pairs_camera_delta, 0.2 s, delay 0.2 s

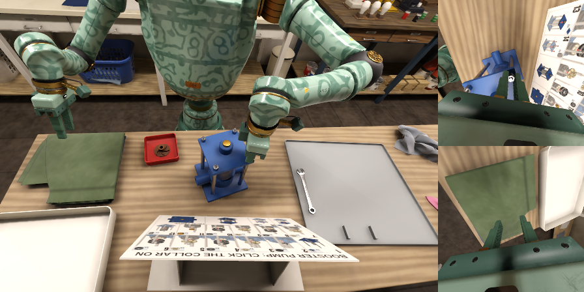R -450 -46 595, -15 82 56, 14 57 -81, 38. L 87 28 568, -7 58 81, -17 79 -59, 12. Base. Camera 660, 8 -59 -81

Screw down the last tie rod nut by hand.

R: position x=+0 y=+0 z=+0 | L: position x=-2 y=+0 z=+1 rotation rx=-3.9 ry=+29.4 rz=+40.9 grip=-12 | base forward=+0 left=+0 turn_left=+0.0
